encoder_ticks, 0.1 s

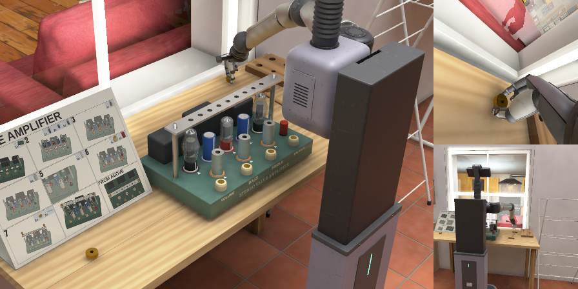R joints 95 32 29 55 86 26 -105, 642 -343 13, 0 0 -100, 86 -51 0, 15, tips 13 19 104, 13 56 105, 5 37 62, -9 34 55. Torso joints 816. Base. Camera -741 1233 1080, 57 -62 -54, -73 -68 2
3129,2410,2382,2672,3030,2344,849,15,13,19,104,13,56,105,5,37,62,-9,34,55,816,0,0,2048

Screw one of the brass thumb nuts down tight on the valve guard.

3129,2411,2382,2673,3030,2344,849,0,14,29,102,15,46,102,5,37,59,-9,34,52,816,0,0,2048
